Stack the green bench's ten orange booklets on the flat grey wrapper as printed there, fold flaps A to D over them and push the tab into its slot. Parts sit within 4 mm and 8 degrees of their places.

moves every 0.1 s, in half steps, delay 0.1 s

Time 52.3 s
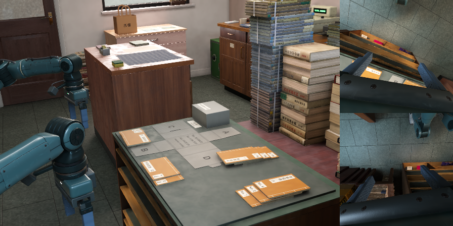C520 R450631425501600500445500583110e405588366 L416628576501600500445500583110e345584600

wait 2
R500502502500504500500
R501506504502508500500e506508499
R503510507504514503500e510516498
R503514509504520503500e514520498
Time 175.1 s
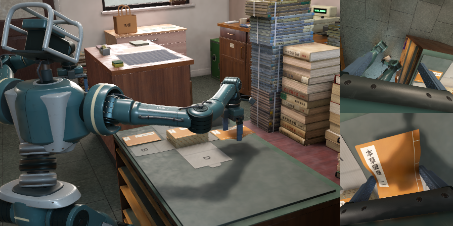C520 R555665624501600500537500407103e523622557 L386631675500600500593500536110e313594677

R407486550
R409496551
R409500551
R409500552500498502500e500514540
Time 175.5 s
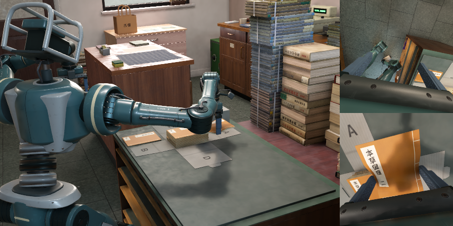C520 R536664635501600500537500407103e523625562 L386631675500600500593500536110e313594677

R409500552
R416500547
R427504539
R451508527
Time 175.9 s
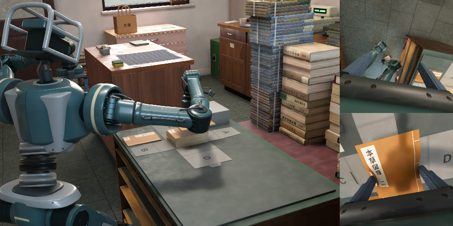C520 R518664645500600500538500407103e522628573 L386631675500600500593500536110e313594677

R473512516
R489508506
hold
R500500500
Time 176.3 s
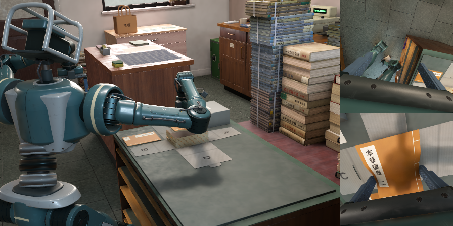C520 R514666647500600500538500407103e522630575 L386631675500600500593500536110e313594677

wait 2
R500508500
R500516500
R500518500
R500516498500500500507
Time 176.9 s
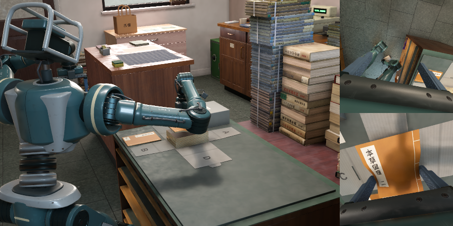C520 R514668647500600500538500407103e522630574 L386631675500600500593500536110e313594677

hold
hold
hold
hold
hold
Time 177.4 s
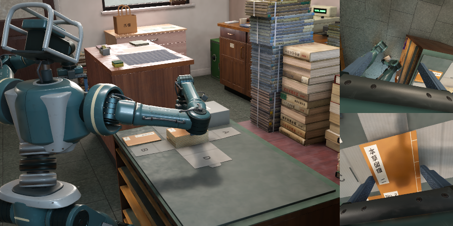C520 R514669647500600500538500407110e522631574 L386631675500600500593500536110e313594677

R500488500
R494474501
R467466507
R437470514e500484528
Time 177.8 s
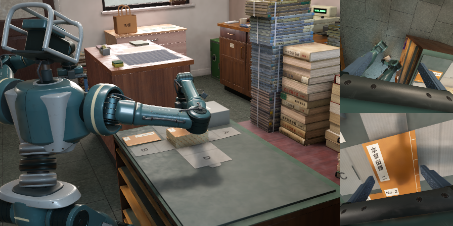C520 R511665647500600500538500407110e522630576 L386631675500600500593500536110e313594677

R412482519e498480538
R396496520e492488549
R389504521500502500500e486490561
R389506523e484494562
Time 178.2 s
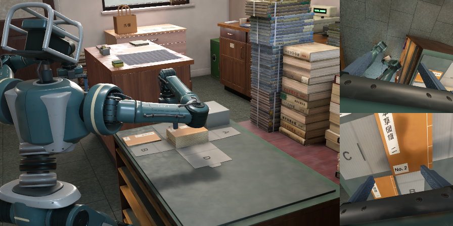C520 R490663652500600500537500407110e520627586 L386631675500600500593500536110e313594677

R393516522e480498564
R398532520e476502563
R412548519
R431558513
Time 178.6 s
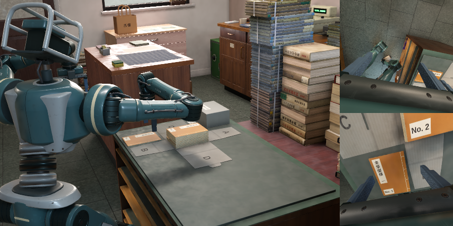C520 R468669656500600500537500407110e515628599 L386631675500600500593500536110e313594677

R456550509
R477534504
R492516501
R498506500
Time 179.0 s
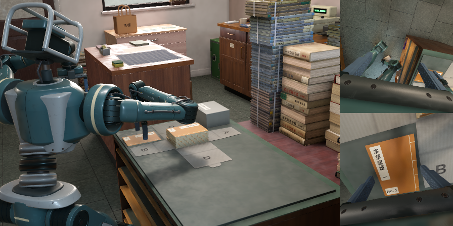C520 R462677658500600500537500407110e512632603 L386631675500600500593500536110e313594677

hold
hold
R500506500500502500500
R498514500
R498518500
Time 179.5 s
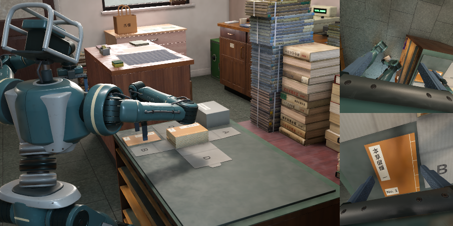C520 R462678658500600500536500407110e512633603 L386631675500600500593500536110e313594677

R498516500
R500514500
R500512500
hold
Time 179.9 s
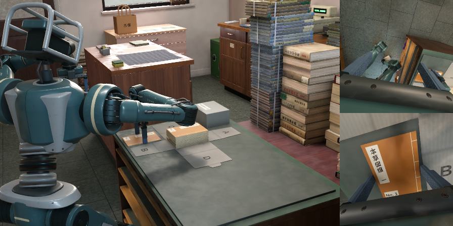C520 R462682658500600500536500407110e512634602 L386631675500600500593500536110e313594677

hold
R500500500500500500492
hold
hold
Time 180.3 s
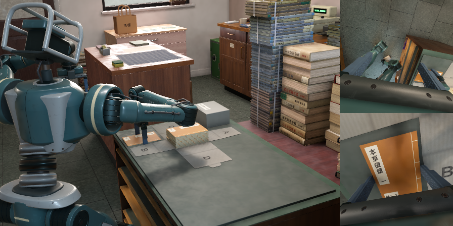C520 R462682658500600500536500407108e512634603 L386631675500600500593500536110e313594677

hold
hold
hold
R500488500
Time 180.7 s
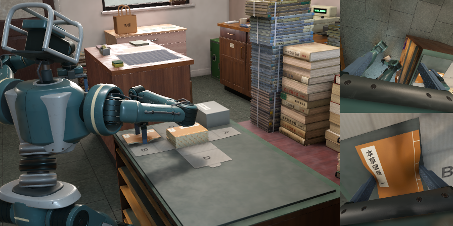C520 R462682658500600500536500407103e512634603 L386631675500600500593500536110e313594677

R500474498
R509452497
R521434497
R539424494
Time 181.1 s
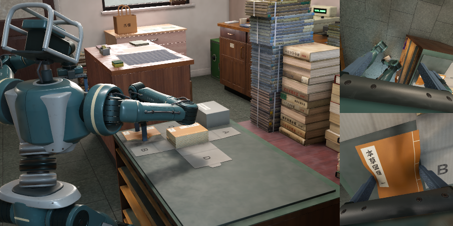C520 R463675657500600500536500407103e513630602 L386631675500600500593500536110e313594677

R558430489
R579454484500498500500
R594480480
R600496479
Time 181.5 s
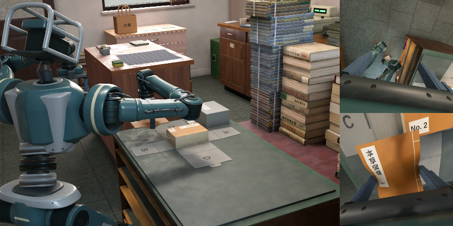C520 R477662655500600500537500407103e519624592 L386631675500600500593500536110e313594677

R602500482
R600500481
R598500481
R590500482500498500500
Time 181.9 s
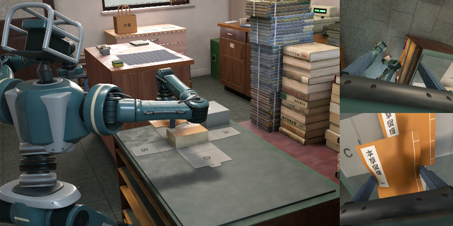C520 R499662650500600500537500407103e523623579 L386631675500600500593500536110e313594677

R579502484
R554508490
R529512494
R512510498
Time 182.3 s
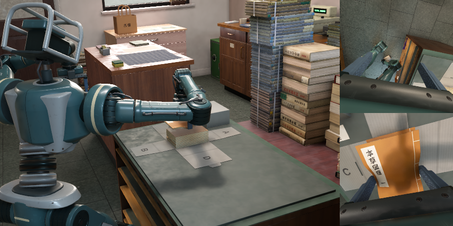C520 R513663647499600500538501407103e523622574 L386631675500600500593500536110e313594677

hold
hold
R498498500
R498500500
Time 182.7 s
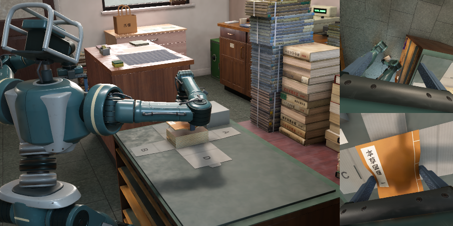C520 R514664647500600500538500407103e523622574 L386631675500600500593500536110e313594677

R500506500
R500514500
R500518500
R498516500500500500507
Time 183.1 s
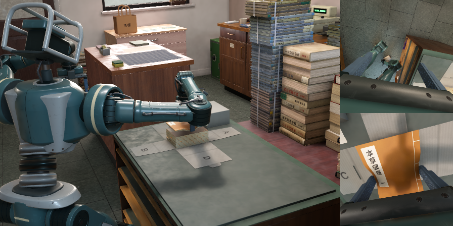C520 R514666647500600500538500407103e523623573 L386631675500600500593500536110e313594677

R500510500
hold
R500500500
hold
